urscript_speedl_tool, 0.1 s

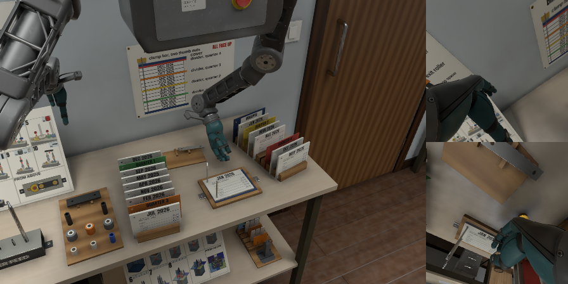R 40 839 1007, 39 0 -92, 14 99 6, 12, tips 15 34 124, 24 60 125, 6 60 125, -10 41 64. L -463 620 955, 0 100 0, 39 0 -92, 96, tips 15 12 123, 21 -106 124, 4 -106 125, -13 -107 122. Base. Camera 915, 0 61 79, 100 0 0

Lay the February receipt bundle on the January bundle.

speedl(in_tool([-0.014, -0.091, -0.004, -0.46, 0.07, 0.01]), a=5) # right
rq_move(221) # right
set_thumb([0.000, 0.000, 0.000]) # right
set_index([0.000, 0.000, 0.000]) # right
set_middle([0.000, 0.000, 0.000]) # right
set_ring([0.000, 0.000, 0.000]) # right
speedl(in_tool([0.000, 0.000, 0.000, 0.00, 0.00, 0.00]), a=5) # left
rq_move(0) # left
set_thumb([0.000, 0.000, 0.000]) # left
set_index([0.000, 0.000, 0.000]) # left
set_middle([0.000, 0.000, 0.000]) # left
set_ring([0.000, 0.000, 0.000]) # left
set_base([0.000, 0.000, 0.00])
